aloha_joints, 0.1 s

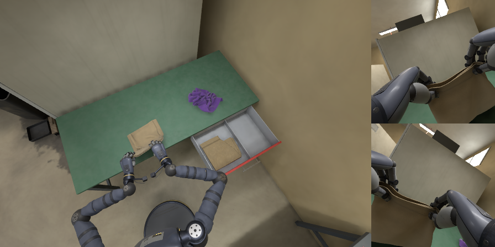R joints 60 50 -58 122 12 -57 70, 615 -140 1093, 64 23 -73, 74 8 67, 0, tips 16 45 122, 23 59 126, 5 57 126, -13 49 122, -28 52 109. L joints 70 26 -76 115 -2 -78 92, 607 -10 1083, 66 -28 -70, -74 -9 -66, 0, tips 15 -37 126, 21 -52 126, 3 -51 127, -13 -47 121, -28 -49 109. Torso joints 687. Base. Camera 273 -229 2183, 35 -15 -92, -36 -93 1
[1.229, 0.453, -1.334, 2.005, -0.038, -1.356, 1.600, 0.00, 0.015, -0.037, 0.126, 0.021, -0.052, 0.126, 0.003, -0.051, 0.127, -0.013, -0.047, 0.121, -0.028, -0.049, 0.109, 1.041, 0.881, -1.018, 2.125, 0.207, -0.987, 1.225, 0.00, 0.016, 0.045, 0.122, 0.023, 0.059, 0.126, 0.005, 0.057, 0.126, -0.013, 0.049, 0.122, -0.028, 0.052, 0.109, 0.687, 0.000, 0.000, 0.000]

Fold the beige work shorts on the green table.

[1.222, 0.453, -1.338, 2.004, -0.047, -1.354, 1.604, 0.00, 0.022, -0.085, 0.097, 0.018, -0.027, 0.113, 0.005, -0.035, 0.118, -0.013, -0.048, 0.121, -0.028, -0.050, 0.109, 1.032, 0.884, -1.021, 2.127, 0.196, -0.981, 1.231, 0.00, 0.021, 0.078, 0.100, 0.019, 0.031, 0.113, 0.005, 0.044, 0.119, -0.013, 0.049, 0.122, -0.028, 0.052, 0.109, 0.710, 0.000, 0.000, 0.000]
